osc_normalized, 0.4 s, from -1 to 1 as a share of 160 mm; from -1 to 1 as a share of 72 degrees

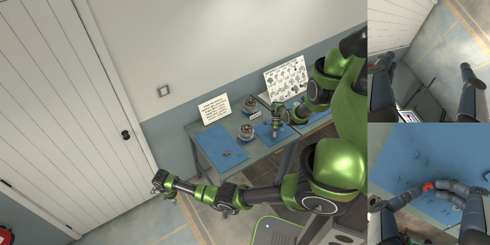R 258 -585 833, 0 -1 -100, 18 -98 0, 22, tips 0 -20 130, 12 19 130, -12 19 131. L 727 220 1019, 48 0 -88, -88 0 -48, 126, tips 0 75 145, 12 -74 147, -12 -74 147. Base. Camera 211 614 2184, 40 -58 -71, -89 -43 -15

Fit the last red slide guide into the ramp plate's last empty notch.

[-0.001, -0.003, 0.000, 0.000, 0.000, 0.000, 0.80, 0.000, 0.030, 0.005, 0.000, -0.032, 0.001, 0.000, -0.032, 0.000, 0.000, 0.000, 0.000, 0.000, 0.000, 0.000, -1.00, 0.000, 0.000, 0.000, 0.000, 0.000, 0.000, 0.000, 0.000, 0.000, 0.000, 0.000, 0.000]
